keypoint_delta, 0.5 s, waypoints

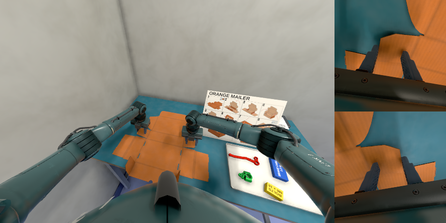R 148 598 381, 10 99 -3, 96 -10 -26, 46. L -174 597 470, -10 99 3, 96 11 -26, 46. Base. Head 0 42. Camera 630, 0 67 74, 100 0 0

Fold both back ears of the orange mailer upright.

R492452502439480516429516518 L508454497562479484572516482 B500500500 E501500
